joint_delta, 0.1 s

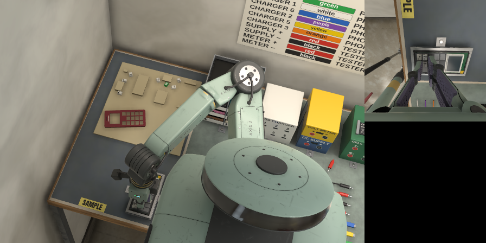R joints -9 107 -76 142 -68 83 63, 248 285 45, -2 1 -100, 100 -1 -2, 14. Torso joints 577. Base. Camera -330 93 1525, 50 9 -86, 26 -97 5

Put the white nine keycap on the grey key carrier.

R501501505498505502499500 B500500500
